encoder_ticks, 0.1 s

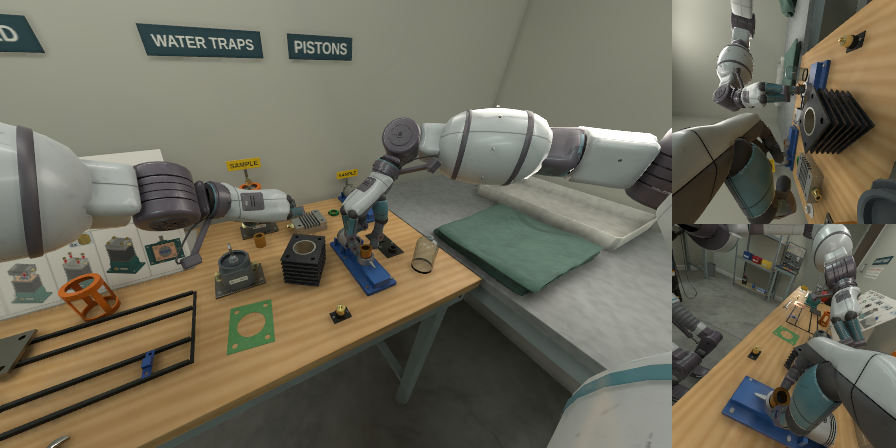R joints -23 101 60 112 130 -71 -53, 570 -353 73, -16 3 -99, 16 99 1, 15, tips 22 33 153, 23 82 155, 9 56 79. L joints 151 24 -118 109 58 -3 -7, 729 -207 121, 65 -42 -64, 43 89 -15, 12, tips 24 -36 133, 26 -81 135, 9 -54 93. Torso joints 267. Base. Camera 255 -51 415, 69 -48 -55, -57 -82 0
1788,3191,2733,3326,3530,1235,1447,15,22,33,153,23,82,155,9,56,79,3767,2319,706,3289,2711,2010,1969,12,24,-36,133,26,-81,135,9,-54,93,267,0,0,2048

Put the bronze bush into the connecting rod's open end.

1791,3185,2733,3335,3516,1242,1449,0,24,45,151,25,71,152,9,56,79,3767,2320,707,3289,2711,2010,1969,12,24,-35,133,26,-81,135,9,-54,93,267,0,0,2048
